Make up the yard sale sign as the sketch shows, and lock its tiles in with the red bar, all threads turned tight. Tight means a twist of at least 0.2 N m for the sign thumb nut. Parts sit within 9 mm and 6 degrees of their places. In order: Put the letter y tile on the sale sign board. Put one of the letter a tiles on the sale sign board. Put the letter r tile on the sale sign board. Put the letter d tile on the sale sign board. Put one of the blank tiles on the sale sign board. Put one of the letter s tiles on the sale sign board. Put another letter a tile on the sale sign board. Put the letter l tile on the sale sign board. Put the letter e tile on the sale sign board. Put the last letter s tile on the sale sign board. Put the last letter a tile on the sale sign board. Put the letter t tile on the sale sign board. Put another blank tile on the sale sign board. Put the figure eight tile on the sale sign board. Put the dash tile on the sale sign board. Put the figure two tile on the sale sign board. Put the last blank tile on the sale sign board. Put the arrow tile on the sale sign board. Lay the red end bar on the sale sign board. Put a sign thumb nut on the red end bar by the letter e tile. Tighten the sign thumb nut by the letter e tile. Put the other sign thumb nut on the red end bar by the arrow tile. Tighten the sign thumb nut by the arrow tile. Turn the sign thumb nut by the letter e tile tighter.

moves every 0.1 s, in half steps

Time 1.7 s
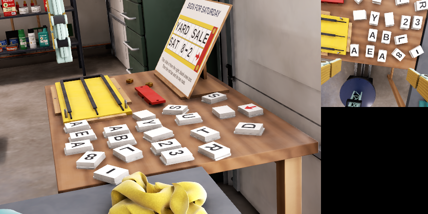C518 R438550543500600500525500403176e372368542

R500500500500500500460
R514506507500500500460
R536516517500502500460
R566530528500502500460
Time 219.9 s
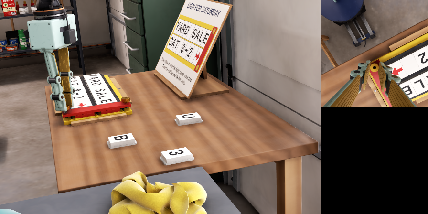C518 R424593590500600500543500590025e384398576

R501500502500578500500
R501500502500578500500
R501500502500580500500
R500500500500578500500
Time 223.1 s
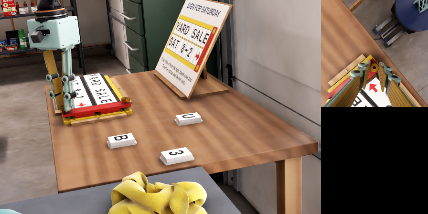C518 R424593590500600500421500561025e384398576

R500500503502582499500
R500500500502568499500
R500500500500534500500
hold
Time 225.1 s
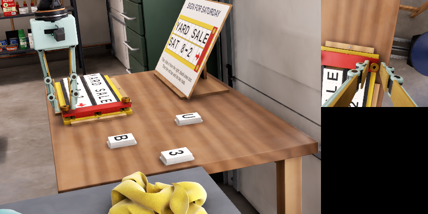C518 R424593590500600500406500466034e384398576

R500500500500420500500
R500500500500420500500
R500500500500418500500
R500500500500418500500
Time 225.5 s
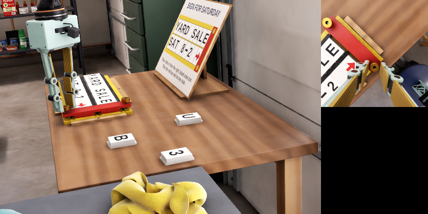C518 R424593590500600500443500418034e384398576

R500500500500420500500
R500500500500420500500
R500500500500420500500
R500500500500420500500
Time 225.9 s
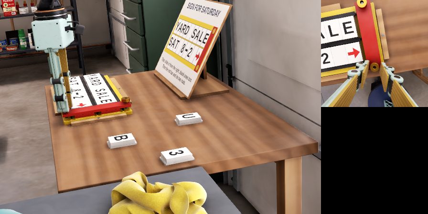C518 R424593590500600500500500400034e384398576

R500500500500420500500
R500500500500420500500
R500500500500420500500
R500500500500420500500
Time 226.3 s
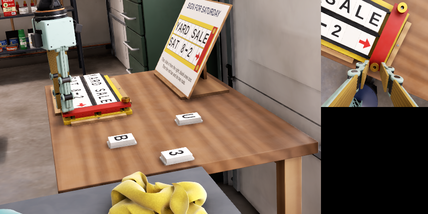C518 R424593590500600500558500418034e384398576

R500500500500418500500
R500500500500418500500
R500500500500420500500
R500500500500420500500
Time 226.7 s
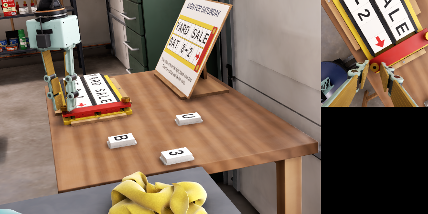C518 R424593590500600500594500467034e384398576

R500500500499420498500
R500500500499420498500
R500498500500418500500
R500500500500418500500
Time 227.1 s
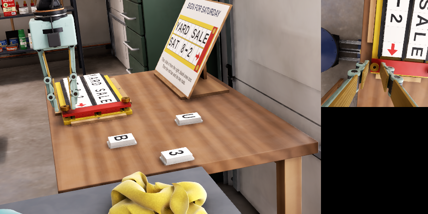C518 R424593590500600500596500528034e384398576

R500500500500420500500
R500500500500420500500
R500500500500420500500
R500500500500420500500
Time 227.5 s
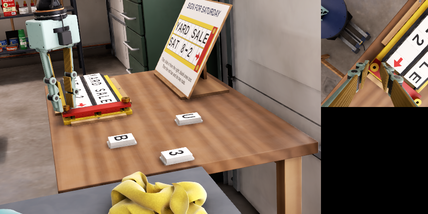C518 R424593591500600500562500578034e384398576

R500500500500420500500
R500500500500420500500
R500500500500420500500
R500500500500438500500
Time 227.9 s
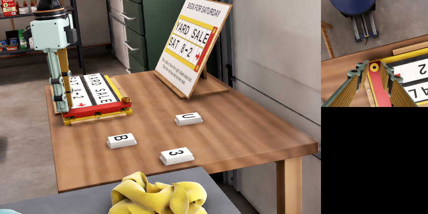C518 R424593590500600500507500600034e384398576

R500500500500470500500
hold
hold
R500500500500502500466
hold
